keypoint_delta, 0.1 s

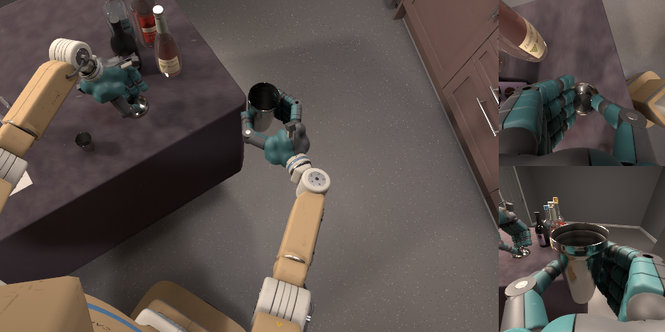R 92 1032 561, -42 21 88, 90 0 43, 69, tips 0 -51 180, 43 44 184, 14 44 184, -14 44 184, -43 44 184. L -296 1121 644, 33 94 11, 31 0 -95, 30, tips 0 31 180, 43 -25 183, 14 -25 183, -14 -25 183, -43 -25 183. Camera 1225, 5 93 36, 100 -5 0

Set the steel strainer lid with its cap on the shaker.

R500500500514499506487499493t500524496i500489499m500489499r500489499l500489499 L527479498495501511506501483t500491497i500504499m500504499r500504499l500504499
